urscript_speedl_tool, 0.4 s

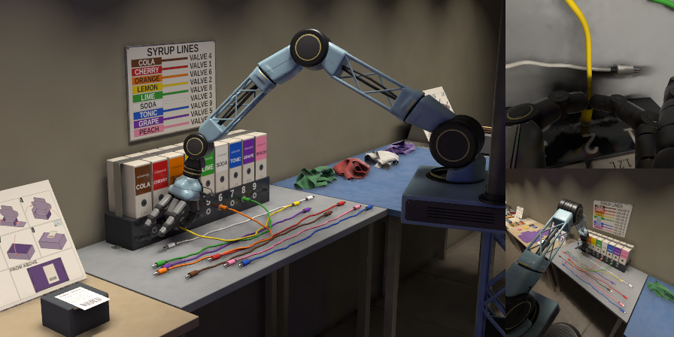R -239 736 2170, -25 96 -8, -57 -21 -79, 0, tips 0 -14 158, 30 113 167, 0 10 161, -30 115 164. Base. Camera 781, 0 24 97, 100 0 0

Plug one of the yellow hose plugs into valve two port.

speedl(in_tool([-0.024, 0.001, 0.001, 0.00, 0.01, 0.00]), a=5)
rq_move(254)
set_thumb([0.000, 0.001, -0.002])
set_index([0.000, 0.000, 0.000])
set_middle([0.000, -0.004, -0.002])
set_ring([0.000, 0.000, 0.000])
set_base([0.000, 0.000, 0.000])
